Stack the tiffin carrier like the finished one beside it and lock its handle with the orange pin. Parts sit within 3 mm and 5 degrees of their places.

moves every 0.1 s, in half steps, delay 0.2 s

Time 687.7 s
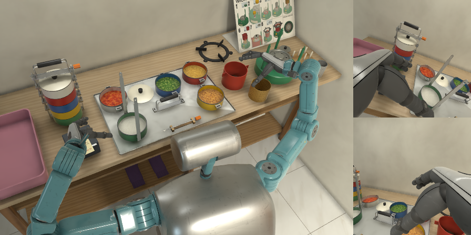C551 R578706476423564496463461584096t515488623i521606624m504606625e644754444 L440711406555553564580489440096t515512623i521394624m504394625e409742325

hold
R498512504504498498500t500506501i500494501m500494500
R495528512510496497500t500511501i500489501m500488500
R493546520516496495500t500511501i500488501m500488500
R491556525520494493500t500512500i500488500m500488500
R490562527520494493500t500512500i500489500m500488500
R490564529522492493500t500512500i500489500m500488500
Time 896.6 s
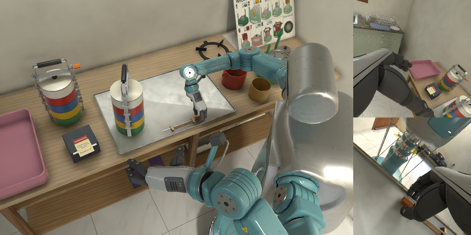C551 R537780479500600500544500410028t515526624i521568626m504570625e589721513 L494651341479553582594489531096t515512623i521394624m504394625e571664266

Rt500498500i500501500m500499500
Ri500501500
hold
Rt500502501i501498501m500498501
Rt500505500i501495499m500495498
Rt501508499
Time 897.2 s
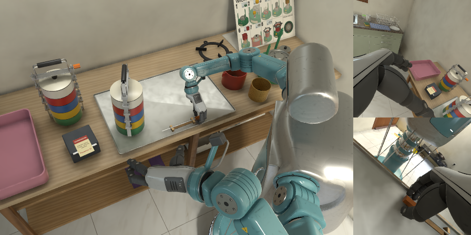C551 R536782479500600500544500410026t515527624i521567625m504568625e589722513 L494651341479553582594489531096t515512623i521394624m504394625e571664266

Rt501508498i500495499m500495498
Rt501508498i500495499m500496498
Rt500508498m500496498
Rt500508498i500495499m501496498
Rt499508498m501496498
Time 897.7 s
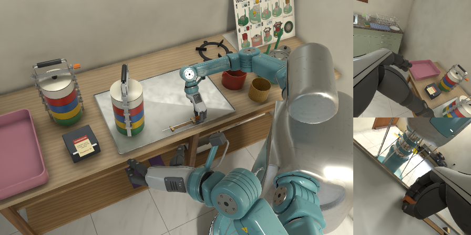C551 R536782479500600500544500410013t516534623i522561625m504562623e589722513 L494651341479553582594489531096t515512623i521394624m504394625e571664266

hold
Rm500496498
Rt500508497
hold
hold
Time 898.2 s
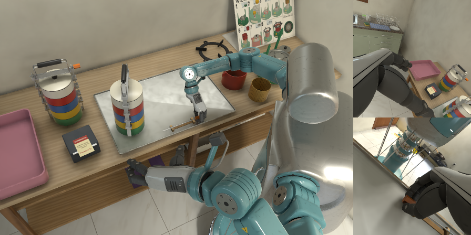C551 R536782479500600500544500410012t515534624i522560625m505561622e589722513 L494651341479553582594489531096t515512623i521394624m504394625e571664266

R500478500498500506500
R500458498495502510500e517478517
R495450482491512509500
R488452463488522507500
R479454445486530507500
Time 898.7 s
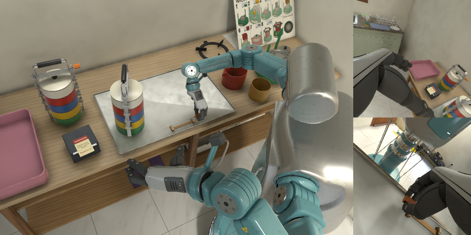C551 R536776478495600497543500410012t515534623i522560625m504561622e591719515 L494651341479553582594489531096t515512623i521394624m504394625e571664266

R472456432484532507500
R469456422482534507500
R467456418483534509500
R465458418485534509500e490500497
R461458416484534507500e484500493
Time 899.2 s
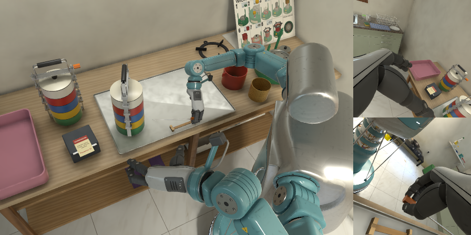C551 R529764460487598487516489402012t515534623i522560625m504561622e593718516 L494651341479553582594489531096t515512623i521394624m504394625e571664266

R459458414482534507500e477504487
R459456414483534509500e475504485
R457458418485534509500e469504484
R455458421485534509500e463502480
R453458421483534509500
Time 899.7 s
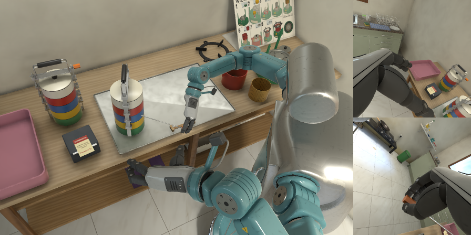C551 R517752438474594479486475404012t515534623i522560625m504561622e588719513 L494651341479553582594489531096t515512623i521394624m504394625e571664266

R453458425483532509500
R452458429485532509500
R450460433485534509500
R448462439485536509500
R449462445485536509500
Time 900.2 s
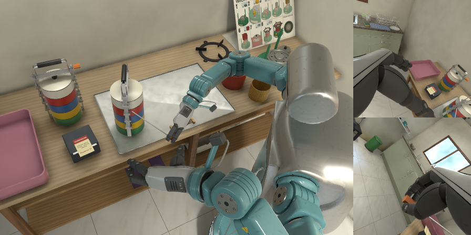C551 R504740417461589476460460417012t515534623i522560625m504561622e577721506 L494651341479553582594489531096t515512623i521394624m504394625e571664266

R447462451485536509500
R445466457485536509500
R446468463485536509500
R446470469485536509500
R446472475486534507500
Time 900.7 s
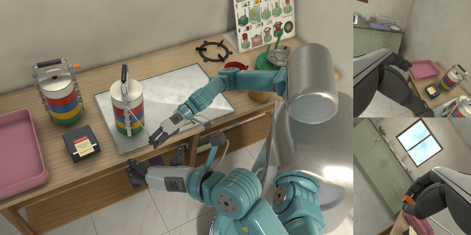C551 R490730404447582478441445441012t515534623i522560625m504561622e565729489 L494651341479553582594489531096t515512623i521394624m504394625e571664266

R447474481486534507500
R447474487487536509500
R447476491485536509500
R450478495487534509500
R454482497486532507500e485490449
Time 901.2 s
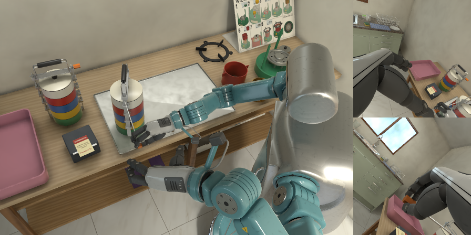C551 R475722398435575485431434470012t515534623i522560625m504561622e559735469 L494651341479553582594489531096t515512623i521394624m504394625e571664266

R460486500488528507500e482478469
R470488502490522507500e483474481
R478492501494516504500e485478487
R486494501496510502500e490484493
R494496500
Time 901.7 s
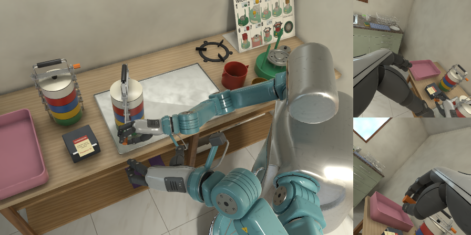C551 R464717398428570494431428495012t515534623i522560625m504561622e555732458 L494651341479553582594489531096t515512623i521394624m504394625e571664266

hold
R500500500
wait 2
R498500506498498500500e499494512
R497500512498494500500e498490526
R497498518498494500500e498488530
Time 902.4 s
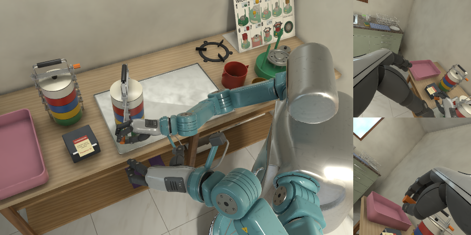C551 R463717398428569495431428498012t515534623i522560625m504561622e553730457 L494651341479553582594489531096t515512623i521394624m504394625e571664266

R497500520e500490528
R497500518
R499500512
hold
R500500502
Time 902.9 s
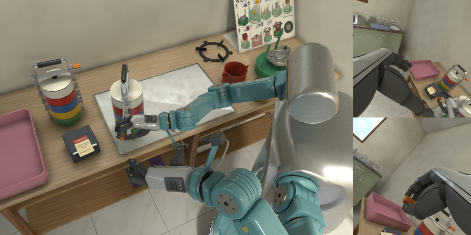C551 R462716402428569492431428497012t515534623i522560625m504561622e553728463 L494651341479553582594489531096t515512623i521394624m504394625e571664266

hold
hold
R497500520
R496500540
R495500556498500498500
R496500564
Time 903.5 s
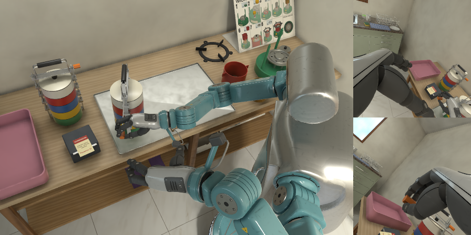C551 R462716405428569492431428497012t515534623i522560625m504561622e554728465 L494651341479553582594489531096t515512623i521394624m504394625e571664266

R496500566e517496553
R494500568e517492553
R494500568e519494549
R494500566e521494545
R496500562e519494541
